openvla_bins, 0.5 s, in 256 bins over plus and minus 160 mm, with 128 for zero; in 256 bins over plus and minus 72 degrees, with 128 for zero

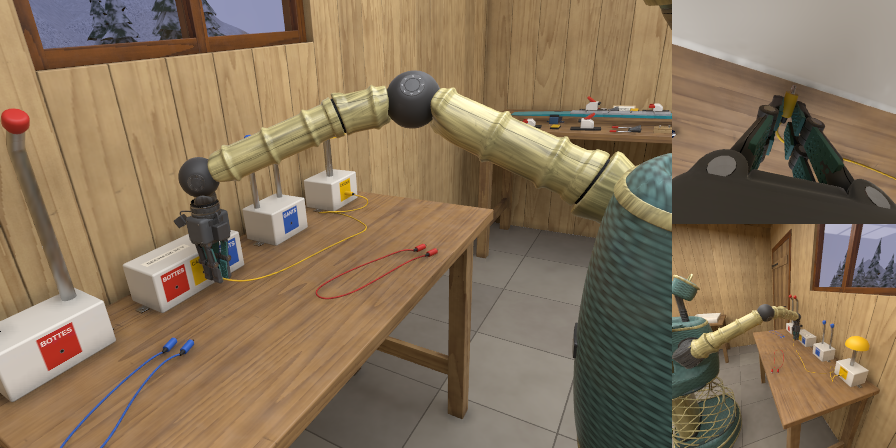R -279 112 1077, 7 92 38, 57 -35 75, 13. Base. Camera 548, -8 -92 -38

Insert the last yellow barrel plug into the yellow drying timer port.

115 127 137 128 128 128 1 128 128 128
